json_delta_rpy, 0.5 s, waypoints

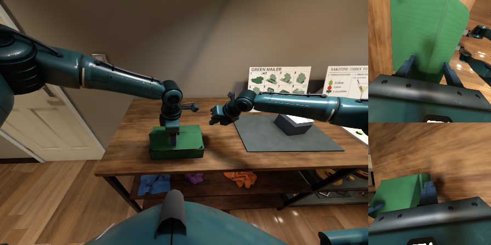R 556 -174 128, 42 34 -84, 9 -94 -34, 0. L 466 14 145, 9 1 -100, -100 -1 -9, 70. Base. Camera 113 -6 530, 75 -5 -66, -7 -100 0

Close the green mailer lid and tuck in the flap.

{"right": {"position": {"x": 64.8, "y": 46.9, "z": -20.4}, "rotation": {"roll": 7.7, "pitch": 18.2, "yaw": 6.3}}, "left": {"position": {"x": 0.3, "y": 0.1, "z": -0.6}, "rotation": {"roll": 0.0, "pitch": 0.3, "yaw": -0.1}, "grip": 0.63}, "base": {"forward": 0.0, "left": -0.2, "turn_left": 0.0}}
